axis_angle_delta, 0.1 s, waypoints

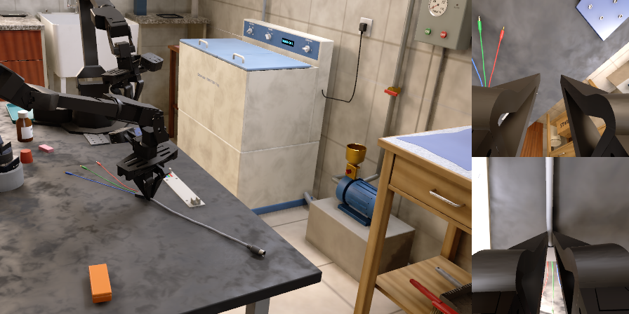R 358 -12 817, -5 12 -99, -54 -84 -8, 5. L 243 248 945, 15 1 -99, 35 94 6, 24. Camera 616 -1035 1346, -6 93 -37, 99 9 7

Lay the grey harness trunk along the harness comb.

right position: 1.0 0.0 2.2; rotation: 0.55 -0.83 -0.08 0.7; gripper: 0.0
left position: 0.0 0.0 0.0; rotation: 0.26 0.16 0.95 0.4
